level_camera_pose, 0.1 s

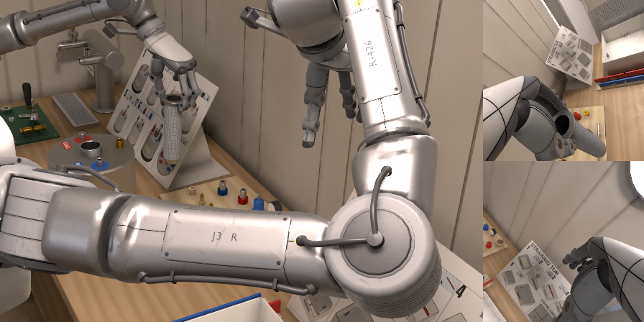R 141 442 932, 0 100 0, 68 0 73, 104, tips 9 -10 133, 25 112 135, 7 113 135, -11 113 131. L -128 633 1424, 1 100 1, -87 0 49, 32, tips 15 -26 134, 25 -75 135, 7 -74 136, -11 -46 62. Base. Camera 980, 1 48 88, 100 -3 0
R535610483500600500568500573104t500500500i500500500m500500500r500500500 L468658606501600501413500549032t500500500i500500500m500500500r500500500 B500500500

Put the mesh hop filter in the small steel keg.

L455653608500600500421500562018t500493499i500502500m500503499
